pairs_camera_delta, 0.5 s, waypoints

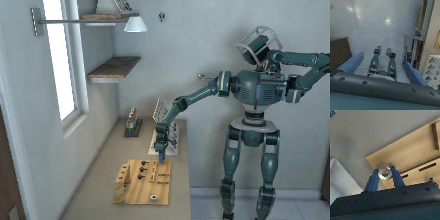R -17 301 1689, 1 94 34, -31 32 -89, 33. L 540 -67 1423, 1 94 34, -95 -10 31, 110. Base. Camera 1683, -1 -94 -34

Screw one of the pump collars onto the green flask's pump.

R: position x=+46 y=-101 z=+2 rotation rx=-0.1 ry=+3.3 rz=+1.1 grip=-33 | L: position x=+0 y=+0 z=+0 | base forward=+0 left=+0 turn_left=+0.0
